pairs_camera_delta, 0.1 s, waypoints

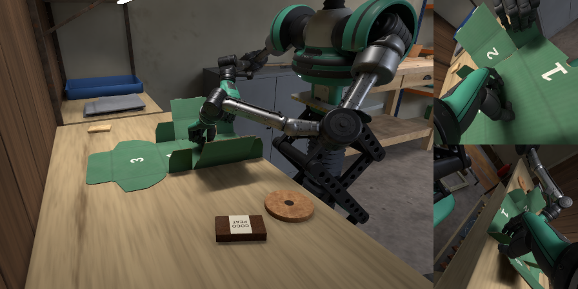R 40 -101 1080, -27 92 29, 34 37 -87, 26, tips 15 26 124, 21 67 125, 4 68 126, -12 68 122, -28 70 109. L -36 18 961, 0 92 40, 43 36 -83, 27, tips 16 -17 107, 16 -75 107, 6 -44 74, -9 -40 66, -21 -39 60. Base. Camera 1241, -1 -92 -40

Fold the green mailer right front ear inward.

R: position x=-2 y=+2 z=+0 rotation rx=+0.0 ry=+0.1 rz=-0.1 grip=-7 thumb thumb_x=+0 thumb_y=+4 thumb_z=+0 index index_x=+0 index_y=-4 index_z=+0 middle middle_x=+0 middle_y=-5 middle_z=+0 ring ring_x=+0 ring_y=-4 ring_z=+0 little little_x=+0 little_y=-4 little_z=+0 | L: position x=+1 y=+15 z=+5 rotation rx=+0.0 ry=+0.4 rz=-0.7 grip=+3 thumb thumb_x=+0 thumb_y=+1 thumb_z=+1 index index_x=-1 index_y=-5 index_z=+3 middle middle_x=+0 middle_y=+0 middle_z=+0 ring ring_x=+0 ring_y=+0 ring_z=+0 little little_x=+0 little_y=+1 little_z=+0 | base forward=+0 left=+0 turn_left=+0.0
